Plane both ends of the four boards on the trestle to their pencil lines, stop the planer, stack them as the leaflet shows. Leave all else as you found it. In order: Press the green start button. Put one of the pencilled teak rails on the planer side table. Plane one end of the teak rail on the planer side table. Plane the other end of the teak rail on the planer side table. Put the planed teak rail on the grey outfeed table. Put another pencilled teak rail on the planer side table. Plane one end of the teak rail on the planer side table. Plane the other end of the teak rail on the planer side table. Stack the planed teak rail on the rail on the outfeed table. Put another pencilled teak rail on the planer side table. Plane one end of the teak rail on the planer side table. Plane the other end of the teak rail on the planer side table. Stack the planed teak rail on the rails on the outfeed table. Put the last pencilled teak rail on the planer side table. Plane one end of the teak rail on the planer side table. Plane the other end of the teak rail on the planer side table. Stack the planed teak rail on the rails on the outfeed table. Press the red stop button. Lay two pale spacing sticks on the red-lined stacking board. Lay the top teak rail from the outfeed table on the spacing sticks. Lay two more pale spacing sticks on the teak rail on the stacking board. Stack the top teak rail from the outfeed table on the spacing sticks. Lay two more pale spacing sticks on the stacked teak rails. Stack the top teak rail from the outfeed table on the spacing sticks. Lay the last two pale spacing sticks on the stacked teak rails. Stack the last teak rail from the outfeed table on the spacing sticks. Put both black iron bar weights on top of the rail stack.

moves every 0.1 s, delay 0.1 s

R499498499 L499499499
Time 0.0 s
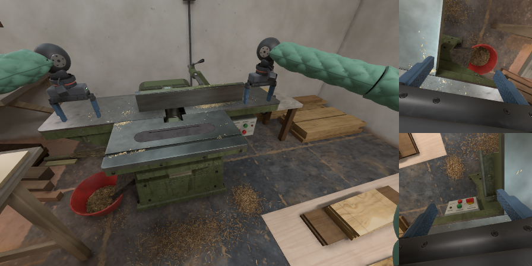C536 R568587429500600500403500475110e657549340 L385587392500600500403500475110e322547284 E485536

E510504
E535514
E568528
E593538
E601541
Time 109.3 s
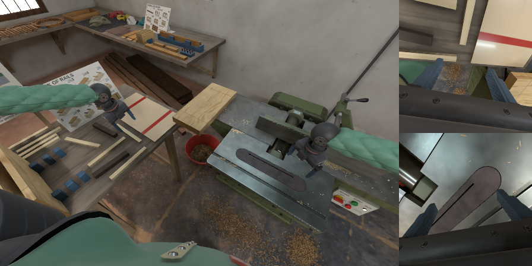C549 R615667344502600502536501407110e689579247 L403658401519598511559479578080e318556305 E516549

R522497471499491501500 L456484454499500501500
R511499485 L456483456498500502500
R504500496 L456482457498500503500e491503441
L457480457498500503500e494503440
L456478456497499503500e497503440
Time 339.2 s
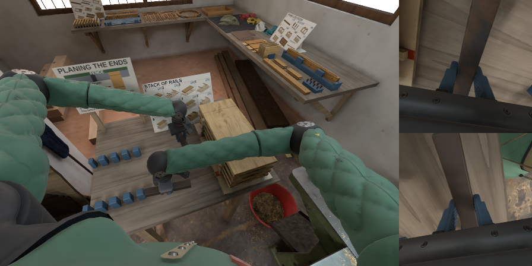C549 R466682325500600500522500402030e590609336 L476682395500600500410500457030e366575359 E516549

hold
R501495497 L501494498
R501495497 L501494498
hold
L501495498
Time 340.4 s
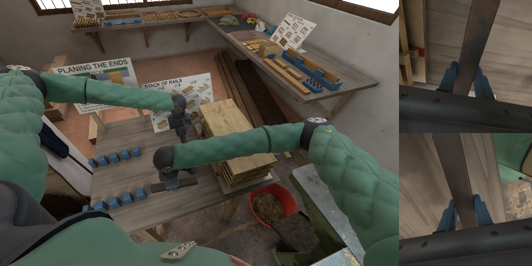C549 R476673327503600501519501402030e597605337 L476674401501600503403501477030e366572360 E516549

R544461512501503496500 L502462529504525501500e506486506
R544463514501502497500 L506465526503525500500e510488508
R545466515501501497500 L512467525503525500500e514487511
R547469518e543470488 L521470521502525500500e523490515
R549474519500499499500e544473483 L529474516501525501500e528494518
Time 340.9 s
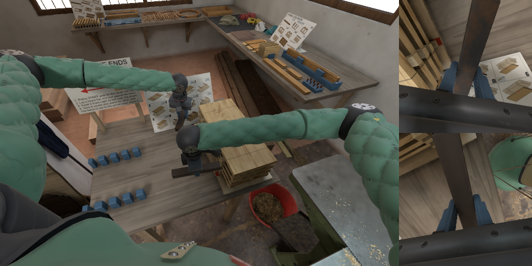C549 R498657334508600502515501401030e618589334 L479658416502600507402501521030e368562363 E516549

R551478521500498500500e546476478 L538477513500526501500e536496522
R549483522500497501500e544482475 L545482508500525501500e541498525
R549486523500496502500e543484473 L550486505499525502500e549500524
R550488524499495503500e542485470 L553486504499526502500e554500525
R548490524499495503500e538487470 L553486503499525502500e554500523
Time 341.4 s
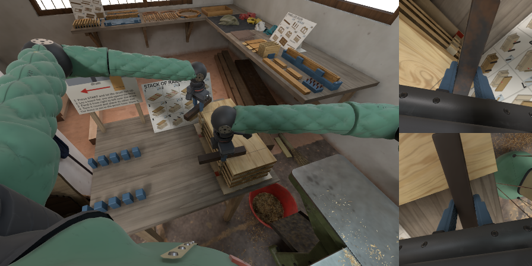C549 R526648347506600502521500402030e642577321 L502650423503600504427499569030e385559373 E516549

R549490525500495503500e534490470 L555486502499525502500e559502520
R548493524500495503500e531490471 L554489503499525502500e561504518
R546499522500495503500e525496474 L551494503499524501500e560506514
R530514513e512507485 L533511501499515501500e544514508
R512526505500499500500e501516495 L514525499500506500500e528521505
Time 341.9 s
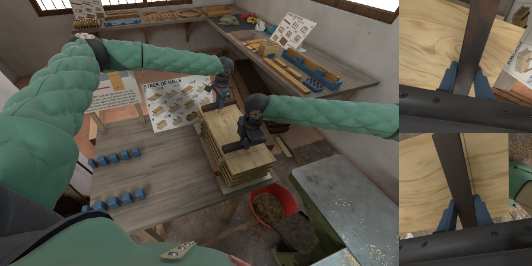C549 R551648361500600501531501405030e660571304 L529648425500600500466500594030e411558383 E516549

R500521500e495514502 L500522500e515518502
R496511499500500500520e496507503 L496511500500500500520e511511501
Re497502503 L496502499500500500500
hold
R499499498500500500500 L499500498
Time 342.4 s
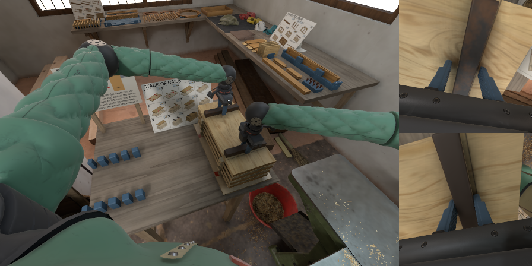C549 R552657361500600500531501405040e661575302 L531657425500600500469500595050e417563384 E516549

hold
hold
R500498500 L500498500
R500487499 L499487499
R501474497500500500540 L497474497500500500540
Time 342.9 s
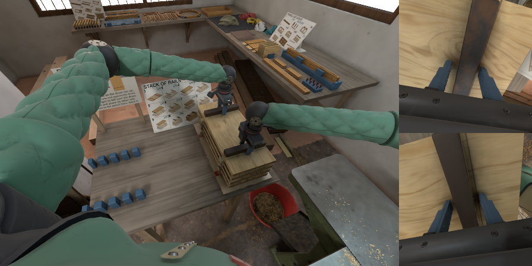C549 R552657362500600500531500405050e660575303 L531657426500600500469500595050e417564384 E516549

R507460490500500500540 L488459495500500500540e491484499
R515451481500500500540 L476451492500500500540e478477496
R525451472500500500539 L463450490500500500537
R532457465 L455457487500500500500
R534460464 L451460488
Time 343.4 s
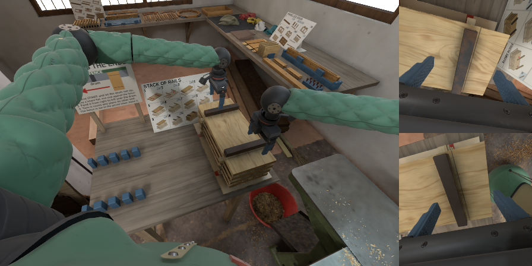C549 R561634353499600501531501405108e669565295 L519634423500600500469500595110e405552381 E516549

R533464465e526480457 L452463488e460485484
R527471472 L462471491
R519479481 L474480494
R510490491 L486491497
hold
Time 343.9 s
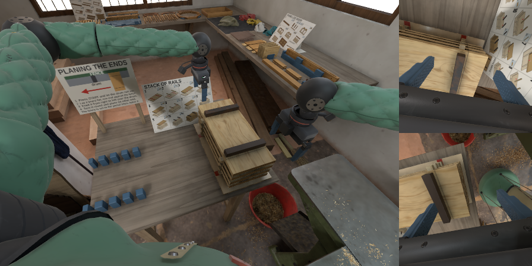C549 R575620340499600501531501405110e682556275 L500620419500600501469500595110e383546374 E516549

hold
L500498499
hold
hold
L498498498
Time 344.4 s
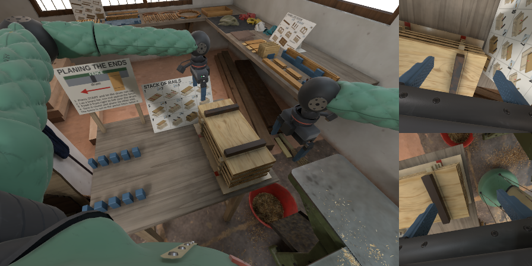C549 R575620339499600500532500405110e682556273 L500620418500600500469500595110e382545373 E516549

R498498499 L497498498
R498498499 L498498499
hold
hold
hold
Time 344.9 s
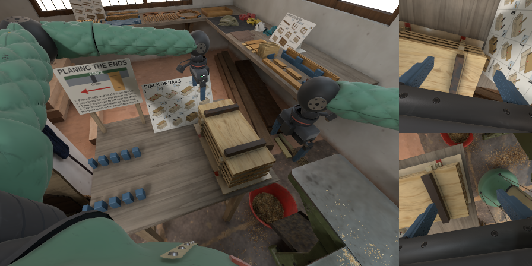C549 R574620339499600500532500405110e682556273 L499620419500600500469500595110e382545373 E516549

hold
hold
hold
hold
hold
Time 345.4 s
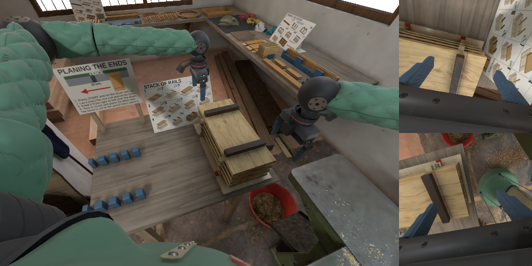C549 R574620339499600500531500405110e682556273 L499620419500600500469500595110e382545373 E516549

hold
hold
hold
hold
hold
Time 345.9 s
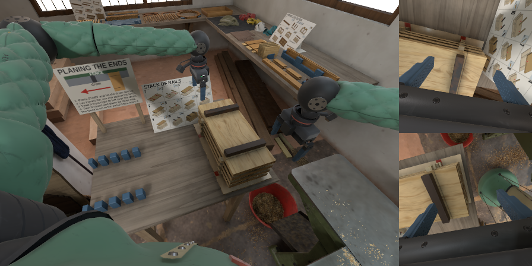C549 R574620339499600500531500405110e682556273 L499620419500600500469500595110e382545373 E516549

done
